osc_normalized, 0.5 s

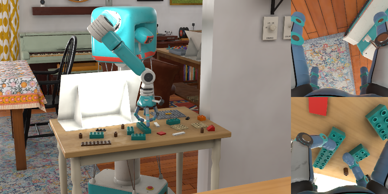R 337 -476 798, -1 0 -100, -89 -46 1, 20, tips 0 -17 111, 96 0 109, 0 17 111, -94 0 110. L -131 349 477, 7 -3 -100, 97 -22 8, 126, tips 0 73 123, 73 0 123, 0 -73 123, -73 0 123. Base. Camera 1049 -2120 1339, -39 89 -23, 92 40 0

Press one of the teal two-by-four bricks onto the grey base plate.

[0.014, -0.508, -0.064, 0.006, 0.008, -0.097, 0.68, 0.000, 0.000, 0.000, 0.000, 0.000, 0.000, 0.000, 0.000, 0.000, 0.007, 0.000, 0.007, 0.000, 0.000, 0.000, 0.000, 0.000, 0.000, -1.00, 0.000, 0.000, 0.000, 0.000, 0.000, 0.000, 0.000, 0.000, 0.000, 0.000, 0.000, 0.000, 0.000, 0.000, 0.000]
